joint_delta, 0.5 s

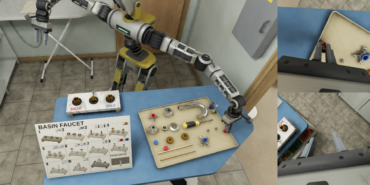R joints 139 65 -124 103 -79 70 21, 498 -318 297, 46 12 -88, 24 -97 0, 52. L joints 115 105 -122 38 -88 69 3, 110 819 48, 7 18 -98, 93 -36 0, 12. Torso joints 435. Base. Camera 922 748 1040, -52 -38 -76, -63 77 5

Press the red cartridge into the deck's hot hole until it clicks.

R498501499502498497501500 L406587721751374612649490 T503 B500500500
